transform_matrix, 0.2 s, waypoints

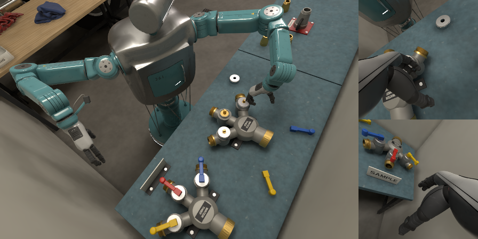R 403 -412 241, 0 0 -100, 100 0 0, 96, tips 15 -12 123, 21 106 124, 4 106 125. L 513 311 116, 27 28 -92, 71 59 39, 68, tips 15 -2 125, 24 -90 125, 3 -79 125. Base. Camera 821 -189 878, -49 14 -86, 47 87 -12
right matrix: 0.001 1.000 -0.003 0.403 1.000 -0.001 -0.001 -0.412 -0.001 -0.003 -1.000 0.241; gripper: 0.096; thumb: 0.015 -0.012 0.123; index: 0.021 0.106 0.124; middle: 0.004 0.106 0.125
left matrix: -0.651 0.708 0.275 0.513 0.758 0.588 0.282 0.311 0.038 0.392 -0.919 0.116; gripper: 0.068; thumb: 0.015 -0.002 0.125; index: 0.024 -0.090 0.125; middle: 0.003 -0.079 0.125
base: 0.000 0.000 0.000

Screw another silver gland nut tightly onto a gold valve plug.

right matrix: 0.001 1.000 -0.002 0.403 1.000 -0.001 -0.002 -0.411 -0.002 -0.002 -1.000 0.242
left matrix: -0.659 0.701 0.273 0.510 0.751 0.596 0.284 0.310 0.037 0.392 -0.919 0.114; gripper: 0.077; thumb: 0.015 -0.001 0.125; index: 0.024 -0.091 0.125; middle: 0.000 -0.097 0.125
base: 0.000 0.000 0.001
